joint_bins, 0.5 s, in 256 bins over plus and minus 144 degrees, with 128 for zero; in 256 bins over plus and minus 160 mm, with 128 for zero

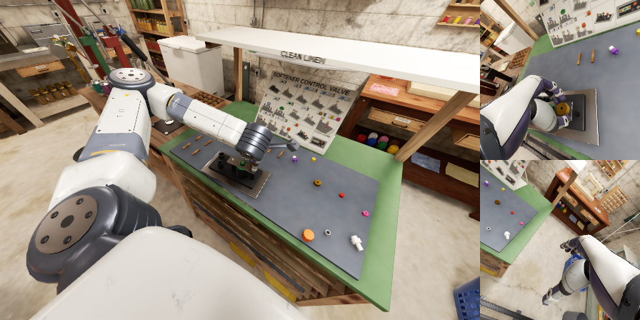R joints 72 111 -23 139 -68 86 -141, 291 -346 1195, 0 0 -100, 100 0 0, 96, tips 15 -12 123, 21 106 124, 4 106 125, -13 107 122, -28 104 102. L joints 100 56 -108 134 54 -95 116, 454 240 965, 0 -1 -100, -81 -59 0, 28, tips 15 -25 124, 23 -68 125, 6 -68 125, -10 -40 66, -21 -39 60. Torso joints 691. Base. Head 37 47. Camera 115 47 1403, 54 41 -73, 60 -80 0

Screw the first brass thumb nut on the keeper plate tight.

128 128 128 128 128 128 128 255 128 128 128 128 128 128 128 128 128 128 128 128 128 128 128 128 128 128 128 128 127 129 60 128 124 128 127 131 127 128 132 128 128 128 128 128 128 128 128 128 128 128 128 128
